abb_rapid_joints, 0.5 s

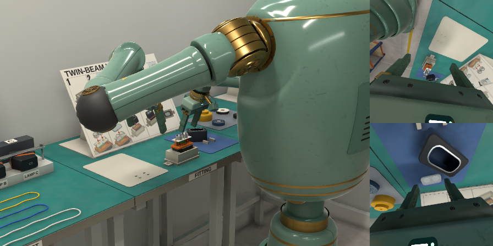R joints 48 25 -49 81 62 -93 61, 585 -185 34, 35 3 -93, -10 99 -1, 64. L joints 54 58 -53 125 110 -98 9, 394 194 170, 6 -35 -93, 98 17 0, 99. Torso joints 347. Base. Camera -591 1109 605, 64 -70 -31, -74 -68 0
T_ROB_R: MoveAbsJ [48.5,24.8,-49.2,81.0,61.9,-93.2,60.7], vmax, fine, tool0;
T_ROB_R: g_MoveTo 63.8;
T_ROB_L: MoveAbsJ [54.3,58.3,-52.9,125.5,110.2,-98.3,8.7], vmax, fine, tool0;
T_ROB_L: g_MoveTo 99.5;
Set_torso [346.9];
Set_base [0.0,0.0,0.0];

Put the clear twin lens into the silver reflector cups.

T_ROB_R: MoveAbsJ [47.8,23.9,-49.7,78.5,59.7,-90.2,59.5], vmax, fine, tool0;
Set_base [0.2,-0.1,0.0];
